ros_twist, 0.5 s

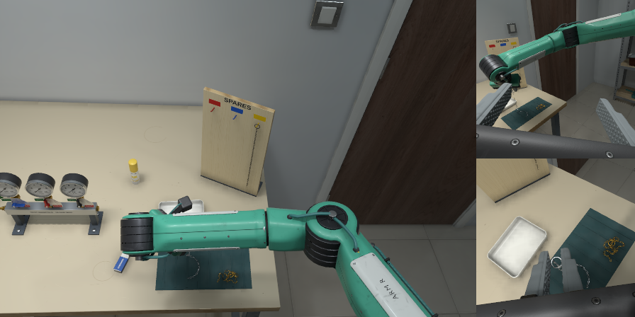R 699 -420 150, -6 -65 -75, -99 13 -3, 14. L 560 24 351, -18 -98 -7, -95 19 -24, 110. Camera 371 -8 1034, 31 -58 -75, -83 -55 9

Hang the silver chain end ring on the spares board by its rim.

right_twist: {linear: {x: 0.028, y: -0.047, z: 0.196}, angular: {x: -0.38, y: 0.01, z: 0.15}}
right_gripper: {position: 0.013}
left_twist: {linear: {x: 0.000, y: 0.000, z: 0.000}, angular: {x: 0.00, y: 0.00, z: 0.00}}
left_gripper: {position: 0.110}
